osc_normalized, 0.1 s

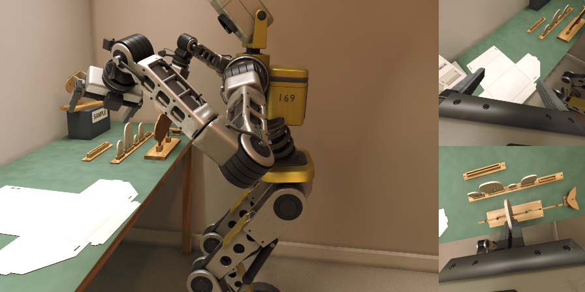R 369 -262 230, 35 0 -94, 0 -100 0, 4. L 363 369 276, 57 -50 -65, -79 -55 -27, 110. Base. Camera -3 1155 443, 11 -95 -28, -99 -13 4

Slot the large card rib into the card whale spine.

[-0.003, 0.001, -0.029, 0.000, 0.000, 0.000, 1.00, 0.000, 0.000, 0.000, 0.000, 0.000, 0.000, -1.00, 0.000, 0.000, 0.000]
